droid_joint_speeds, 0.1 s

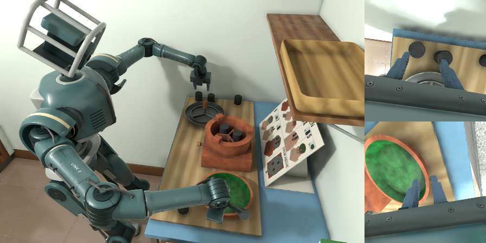R joints 85 38 -94 64 -72 70 -148, 596 -219 85, 7 35 -93, -17 -92 -36, 24. L joints 95 76 -104 91 -112 86 -77, 446 550 112, 4 39 -92, 100 -8 1, 62. Torso joints 387. Base. Camera 574 -750 876, -15 78 -61, 98 17 -2

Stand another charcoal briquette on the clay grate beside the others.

[0.00, 0.00, 0.00, 0.01, 0.00, 0.00, 0.00, 0.78, -0.05, 0.12, -0.02, -0.01, -0.10, 0.01, 0.18, 0.43, 0.000, 0.000, 0.000, 0.00]
